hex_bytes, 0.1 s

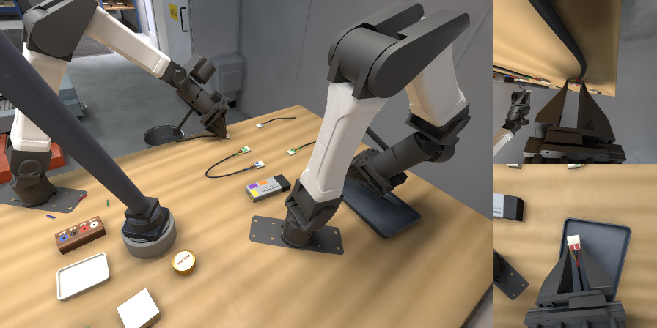R 271 415 483, -33 89 31, 67 -1 75, 20. L -51 451 679, 74 67 0, 0 0 100, 22. Camera 464, 4 64 76, 100 -6 0

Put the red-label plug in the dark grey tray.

7F38058017F87FA7F8DEC800800800800800800D65
